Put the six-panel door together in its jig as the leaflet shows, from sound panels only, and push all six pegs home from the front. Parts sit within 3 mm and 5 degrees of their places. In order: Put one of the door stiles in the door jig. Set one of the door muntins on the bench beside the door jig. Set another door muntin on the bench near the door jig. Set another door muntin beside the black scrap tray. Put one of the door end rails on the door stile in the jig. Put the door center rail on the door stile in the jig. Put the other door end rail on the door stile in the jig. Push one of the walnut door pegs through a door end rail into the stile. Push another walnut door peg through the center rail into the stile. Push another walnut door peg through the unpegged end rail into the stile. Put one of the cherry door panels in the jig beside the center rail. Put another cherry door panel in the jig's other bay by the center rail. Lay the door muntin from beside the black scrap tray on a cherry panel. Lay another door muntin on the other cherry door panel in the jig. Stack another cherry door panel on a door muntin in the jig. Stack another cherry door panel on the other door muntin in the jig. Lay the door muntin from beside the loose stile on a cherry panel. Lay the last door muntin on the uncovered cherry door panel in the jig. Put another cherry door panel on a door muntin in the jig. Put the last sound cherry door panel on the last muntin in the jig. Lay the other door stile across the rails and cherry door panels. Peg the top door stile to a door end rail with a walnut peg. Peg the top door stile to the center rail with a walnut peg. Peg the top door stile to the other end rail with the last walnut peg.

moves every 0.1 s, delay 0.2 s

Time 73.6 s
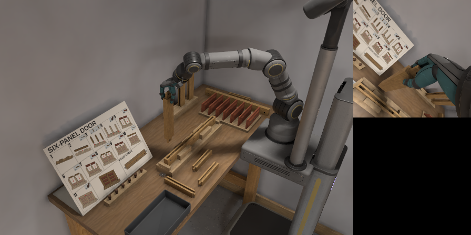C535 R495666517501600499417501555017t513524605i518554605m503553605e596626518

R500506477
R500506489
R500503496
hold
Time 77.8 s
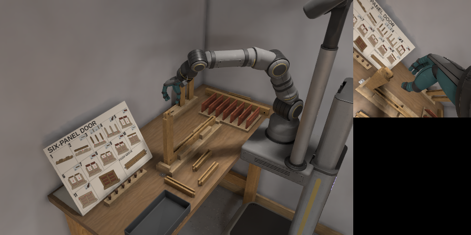C535 R500660514501600498417502556034t513515604i518563605m503562605e599624518

R503497576
R501500576
R500503576
R500505577
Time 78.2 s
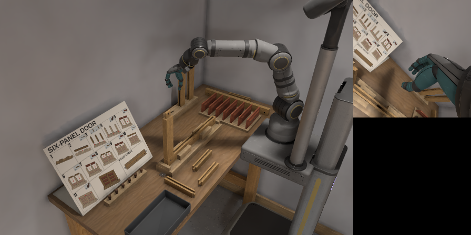C535 R502657536501600499417501556034t513516604i518563605m503562605e603621525

R500508577
R501509576
R502511576501500501500
R504512575
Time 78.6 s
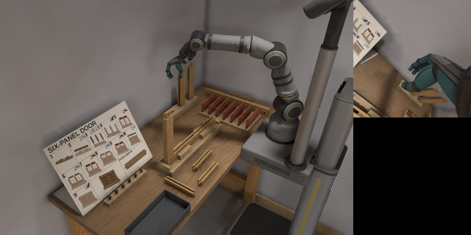C535 R502659560501600499417501556034t513516604i518563605m503562605e601621530

R505512575
R507513575
R508513575
R510514575
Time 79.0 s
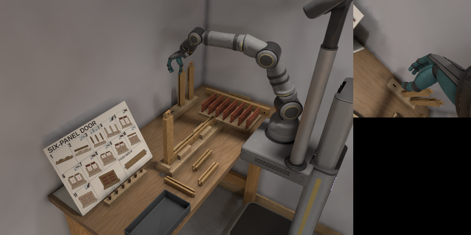C535 R503662580501600499417501556034t513516604i518563605m503562605e596624537

R512514573
R513515570501499501500
R513514562
R512513552
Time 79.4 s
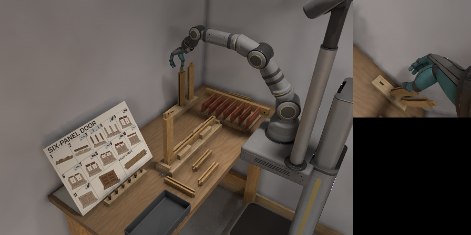C535 R506667606501600499417501556034t513516604i518563605m503562605e591629547

R509512537
R506512523500500500500
hold
R502505505
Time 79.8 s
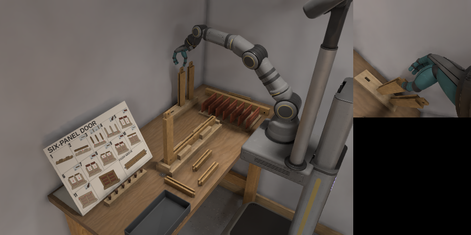C535 R510671623500600500416500555034t513516604i518563605m503562605e589634557

hold
hold
hold
hold
